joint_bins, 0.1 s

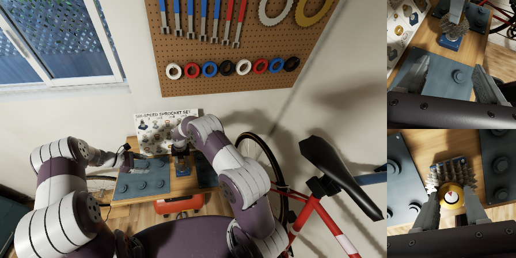R joints -23 39 30 73 0 38 -152, 482 -11 126, 0 0 -100, -9 -100 0, 40. L joints 24 21 55 74 -122 -62 -147, 449 178 182, 15 -75 -65, -98 -19 -1, 72. Torso joints 855. Base. Camera 23 -12 845, 69 -10 -71, -15 -99 0

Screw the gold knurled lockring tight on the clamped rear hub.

129 128 128 128 129 128 165 93 128 128 128 128 128 128 128 196 128 128 128 128
